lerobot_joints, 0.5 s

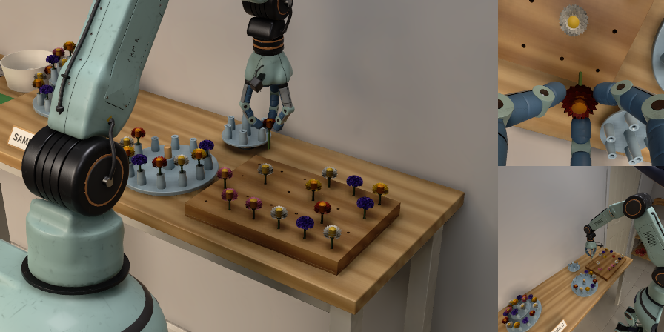R joints -1 21 99 -1 52 -78, 484 5 990, 0 -1 -100, 18 98 -1, 27, tips 0 -23 147, 18 10 147, -18 10 147. Torso joints 268. Base. Camera -748 -852 1713, 70 52 -48, 59 -81 -1
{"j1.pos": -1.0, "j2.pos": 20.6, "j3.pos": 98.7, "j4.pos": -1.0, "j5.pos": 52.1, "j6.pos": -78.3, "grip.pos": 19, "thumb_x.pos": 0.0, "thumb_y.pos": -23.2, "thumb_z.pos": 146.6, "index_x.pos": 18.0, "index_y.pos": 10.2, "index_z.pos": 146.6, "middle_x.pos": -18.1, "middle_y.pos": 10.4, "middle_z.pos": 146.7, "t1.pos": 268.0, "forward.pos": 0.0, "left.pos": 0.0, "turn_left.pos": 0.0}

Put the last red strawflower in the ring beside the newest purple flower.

{"j1.pos": -15.3, "j2.pos": 20.5, "j3.pos": 96.3, "j4.pos": -3.3, "j5.pos": 55.2, "j6.pos": -70.2, "grip.pos": 9, "thumb_x.pos": 0.0, "thumb_y.pos": -19.2, "thumb_z.pos": 145.3, "index_x.pos": 12.0, "index_y.pos": 6.8, "index_z.pos": 144.3, "middle_x.pos": -12.6, "middle_y.pos": 7.8, "middle_z.pos": 144.5, "t1.pos": 268.0, "forward.pos": 0.1, "left.pos": 0.0, "turn_left.pos": 0.0}
